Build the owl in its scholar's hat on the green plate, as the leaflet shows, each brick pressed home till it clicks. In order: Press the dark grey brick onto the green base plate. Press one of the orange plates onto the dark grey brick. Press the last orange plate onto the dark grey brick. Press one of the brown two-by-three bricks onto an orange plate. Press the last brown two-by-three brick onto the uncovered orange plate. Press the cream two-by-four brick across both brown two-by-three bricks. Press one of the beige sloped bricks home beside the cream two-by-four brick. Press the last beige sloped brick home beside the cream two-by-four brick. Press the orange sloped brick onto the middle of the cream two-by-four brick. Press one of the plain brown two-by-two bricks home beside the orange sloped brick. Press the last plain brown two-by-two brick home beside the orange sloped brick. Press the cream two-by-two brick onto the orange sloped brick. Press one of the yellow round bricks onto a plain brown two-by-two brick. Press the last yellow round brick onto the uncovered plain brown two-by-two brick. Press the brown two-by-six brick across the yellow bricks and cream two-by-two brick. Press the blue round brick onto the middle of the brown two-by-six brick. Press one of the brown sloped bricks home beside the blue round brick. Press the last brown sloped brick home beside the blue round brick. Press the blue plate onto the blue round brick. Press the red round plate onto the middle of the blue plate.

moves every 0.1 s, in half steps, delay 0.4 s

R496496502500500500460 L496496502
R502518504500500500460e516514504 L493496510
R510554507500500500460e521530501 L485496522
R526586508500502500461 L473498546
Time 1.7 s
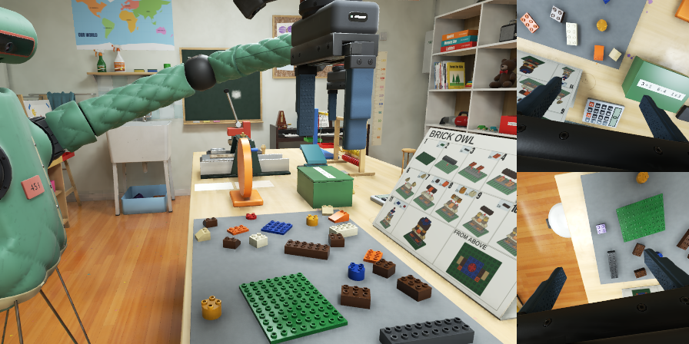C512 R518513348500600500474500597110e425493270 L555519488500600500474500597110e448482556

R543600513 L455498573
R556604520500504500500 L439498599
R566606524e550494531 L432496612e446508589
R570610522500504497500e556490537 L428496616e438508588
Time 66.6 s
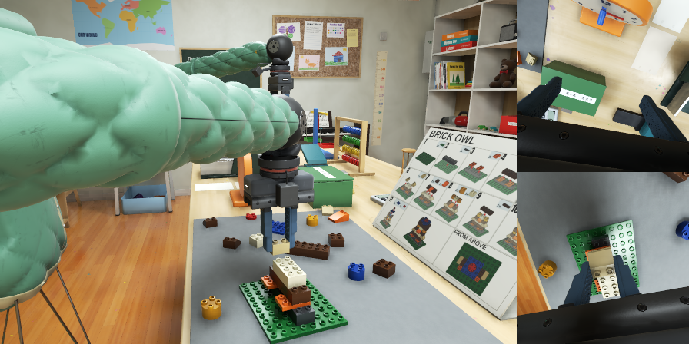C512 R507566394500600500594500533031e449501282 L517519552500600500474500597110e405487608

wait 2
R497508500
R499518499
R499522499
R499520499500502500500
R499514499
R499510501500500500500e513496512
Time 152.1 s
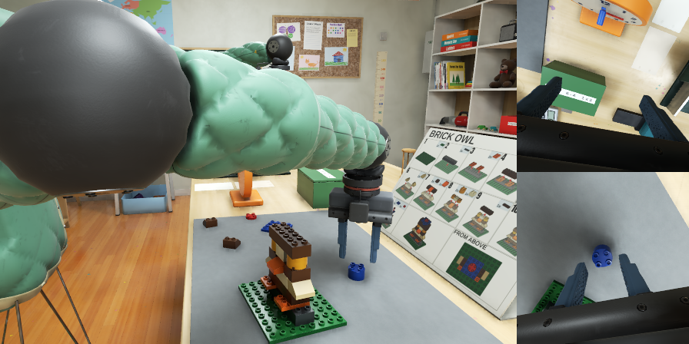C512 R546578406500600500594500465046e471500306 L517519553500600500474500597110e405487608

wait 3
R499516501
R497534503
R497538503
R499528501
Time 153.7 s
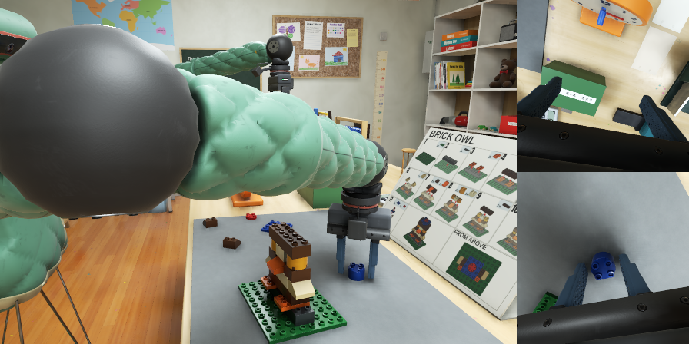C512 R546586406500600500594500465046e472504306 L517519553500600500474500597110e405487608

R497462500e504488510
R497428500e499476507
R490404496500494500500e492470500
R478398488500488500500e483474489
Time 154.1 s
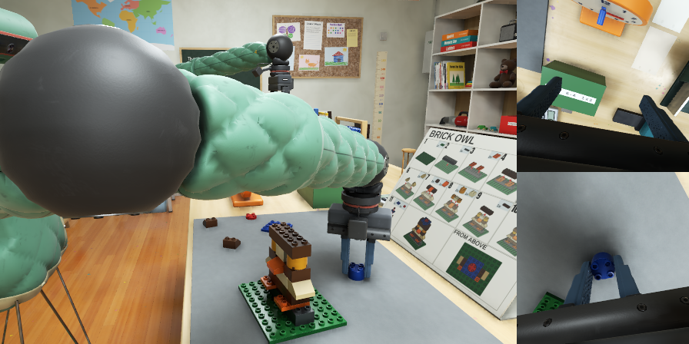C512 R546586406500600500594500465030e472504306 L517519553500600500474500597110e405487608

R457402476500478500500e473478477
R441408463500468500500e462482464
R428414454500460500500
R422426451499456501500
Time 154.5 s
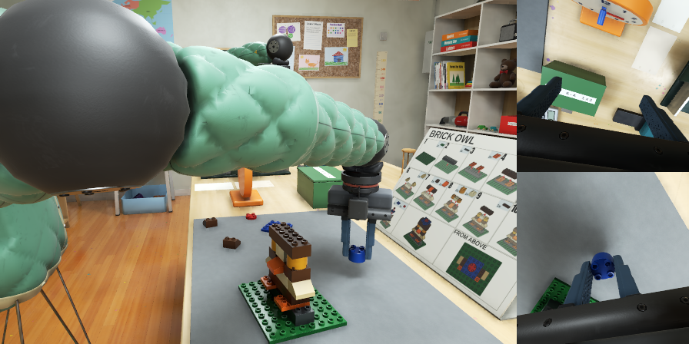C512 R546576406500600500594500465030e470499305 L517519552500600500474500597110e405486609

R417446448499454501500
R421470450500456503500
R422488451500458503500e454528450
R431498456499462501500e459526459
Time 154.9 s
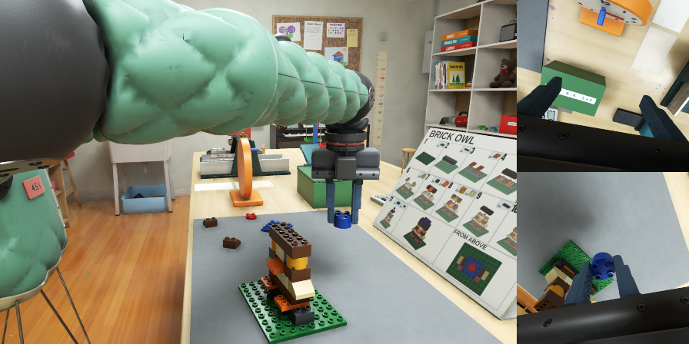C512 R534555399501600500599499487030e460495295 L517519553500600500474500597110e405486608

R448504470499472501500e474522472
R467508482499482501500e488516486
R484508493e500508497
R493506499e506504503
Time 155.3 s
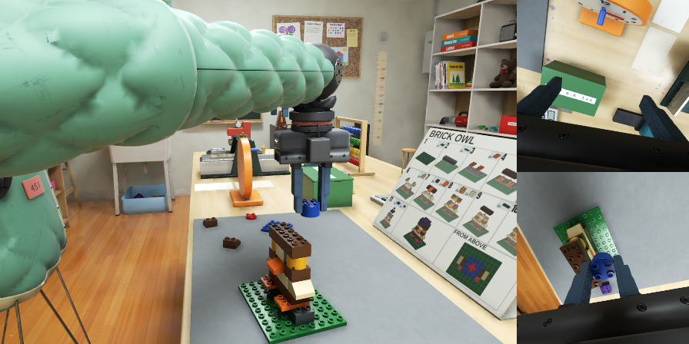C512 R518548388501600501598499519030e448500282 L517519552500600500474500597110e405487608

R499506501e509500505
R499504501e507498504
R497502500
hold
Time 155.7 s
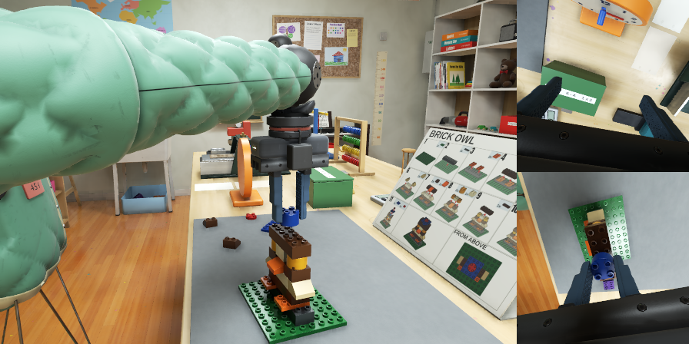C512 R511549383500600500594500533030e443504277 L517519553500600500474500597110e405487608

hold
hold
hold
hold
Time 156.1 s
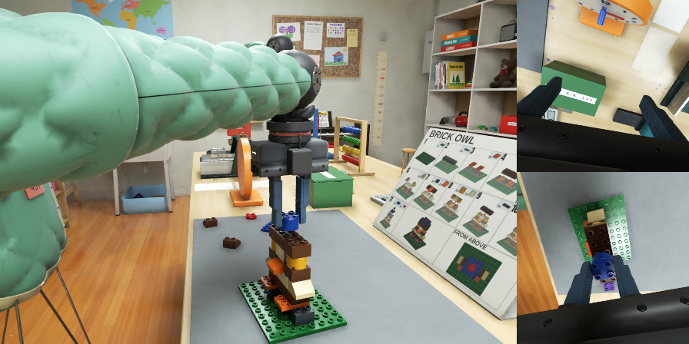C512 R511551383500600500594500533030e443504277 L517519552500600500474500597110e405487608

R497496503
hold
hold
hold
R499496501
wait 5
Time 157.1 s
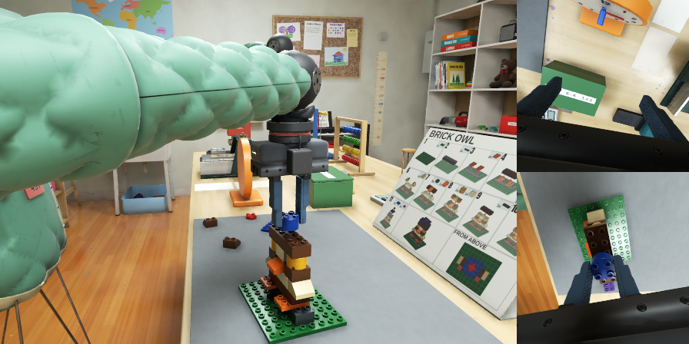C512 R511551383500600500594500533030e443504277 L517519552500600500474500597110e405487608

hold
R496502502
R496508502
R496510502
R497508503
R499506501
R499508501
R499512501
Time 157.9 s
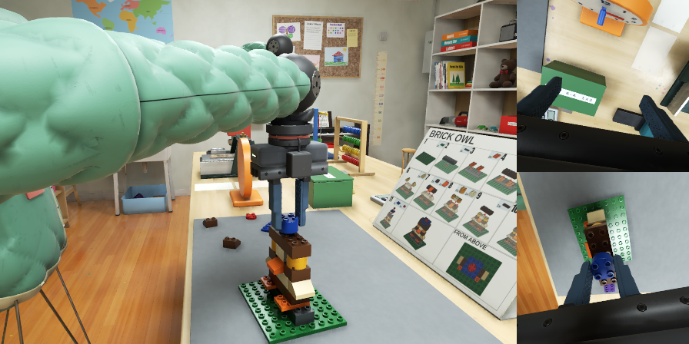C512 R511552383500600500594500533030e443504277 L517519552500600500474500597110e405487608

R499516501
R499514501
hold
R499508501
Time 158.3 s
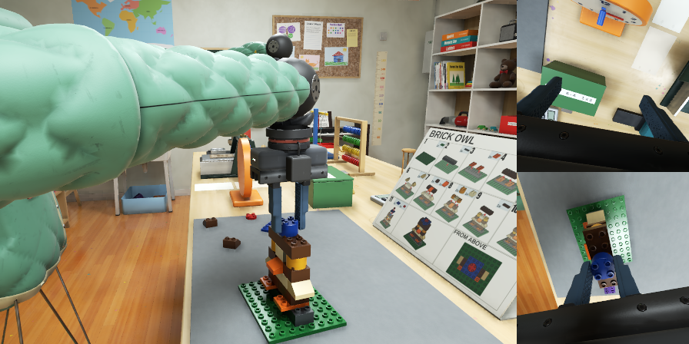C512 R511554384500600500594500533030e443505277 L517519553500600500474500597110e405487608

R499500501
R499498501
hold
hold
hold
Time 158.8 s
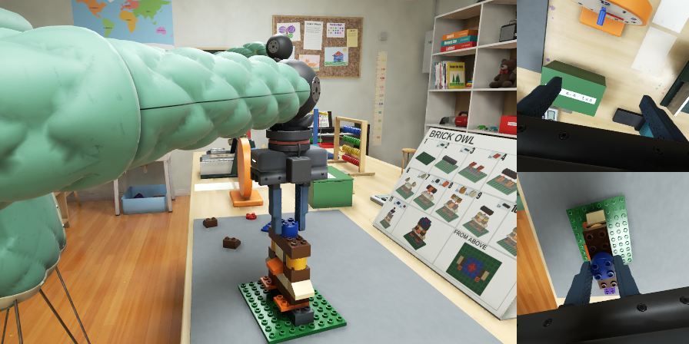C512 R511554384500600500594500533030e443505277 L517519553500600500474500597110e405487608

R496498502501500499516
hold
hold
hold
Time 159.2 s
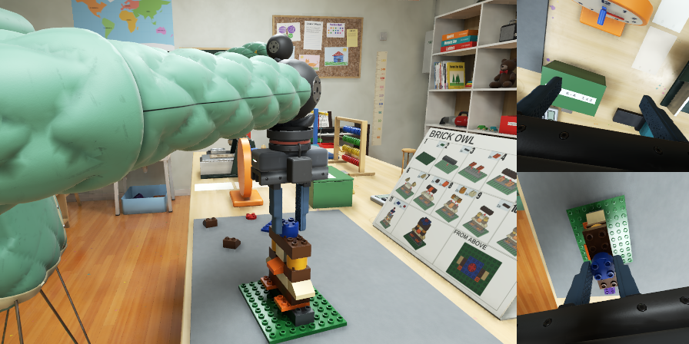C512 R511554384500600500594500533030e443505277 L517519552500600500474500597110e405487608

R499492501
R499466501
R497442503e509474514
R490444516
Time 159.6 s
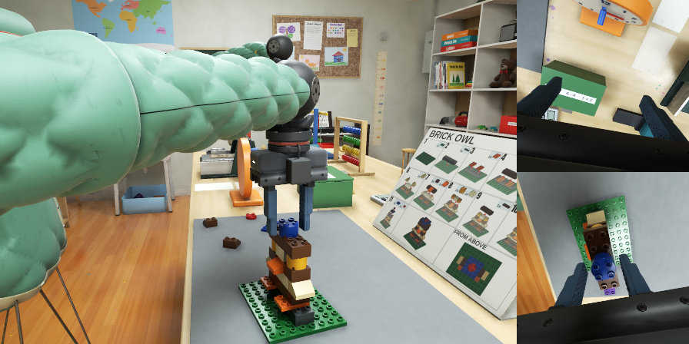C512 R511554384500600500594500533046e443506276 L517519552500600500474500597110e405487608

R482466533500498500500
R468492563
R457510589499496501500e551470548
R446524609e561462564
